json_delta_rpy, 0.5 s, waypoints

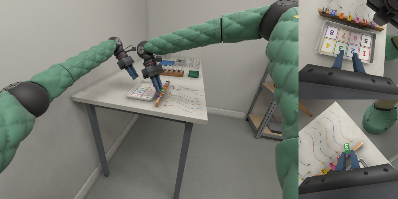R 718 -318 71, -45 -19 -87, -41 91 1, 15. L 899 -242 93, -35 -44 -83, -78 63 0, 28. Camera 148 -37 344, 82 -32 -47, -37 -93 0

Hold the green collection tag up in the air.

{"right": {"position": {"x": 16.1, "y": -60.9, "z": 16.1}, "rotation": {"roll": -1.6, "pitch": 1.9, "yaw": -33.4}, "grip": 0.10}, "left": {"position": {"x": -32.5, "y": -59.2, "z": 7.3}, "rotation": {"roll": -5.9, "pitch": 4.9, "yaw": 11.0}}}
